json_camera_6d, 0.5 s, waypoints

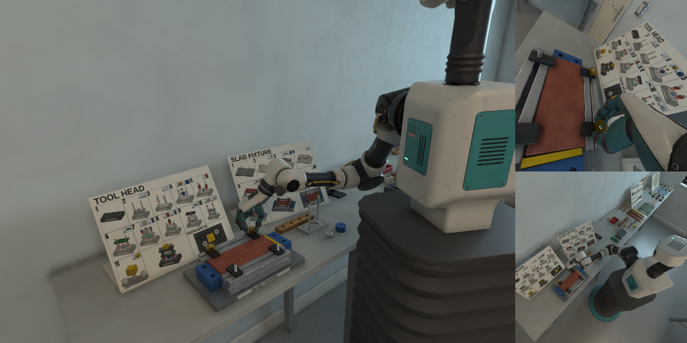R -22 196 1126, 4 94 34, -99 9 -12, 17, tips 14 30 124, 23 60 125, 5 64 125, -10 42 56, -22 42 51. Base. Camera 664, -4 -94 -35
{"arm": {"position": [-0.022, 0.196, 1.126], "rotation": [0.140, 0.335, -0.932, -0.989, 0.086, -0.118], "gripper": 0.017, "thumb": [0.014, 0.030, 0.124], "index": [0.023, 0.060, 0.125], "middle": [0.005, 0.064, 0.125], "ring": [-0.010, 0.042, 0.056], "little": [-0.022, 0.042, 0.051]}, "base": [0.000, 0.000, 0.000]}

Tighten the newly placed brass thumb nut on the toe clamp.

{"arm": {"position": [-0.022, 0.195, 1.129], "rotation": [-0.080, 0.353, -0.932, -0.996, 0.012, 0.089], "gripper": 0.002, "thumb": [0.023, 0.066, 0.107], "index": [0.021, 0.041, 0.117], "middle": [0.006, 0.046, 0.117], "ring": [-0.011, 0.043, 0.055], "little": [-0.022, 0.042, 0.051]}, "base": [0.000, 0.000, -0.001]}
